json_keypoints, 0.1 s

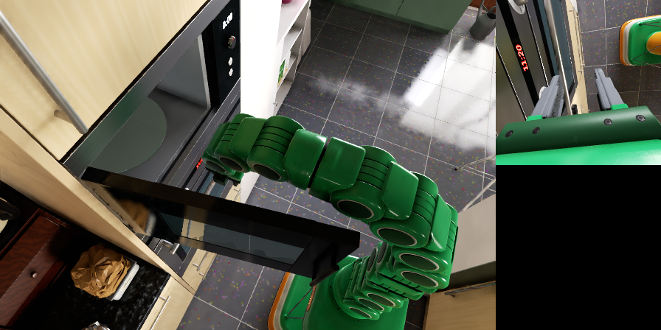R 554 -51 1202, 11 -17 -98, -99 -5 -10, 49. Camera 351 282 1951, 19 -46 -87, -91 -42 2
{"arm": {"points": [541.2, -31.0, 1320.0, 588.0, -49.2, 1205.7, 519.7, -52.5, 1198.9]}}

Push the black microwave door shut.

{"arm": {"points": [515.2, -32.5, 1366.8, 559.4, -45.0, 1253.8, 517.3, -50.2, 1246.2]}}
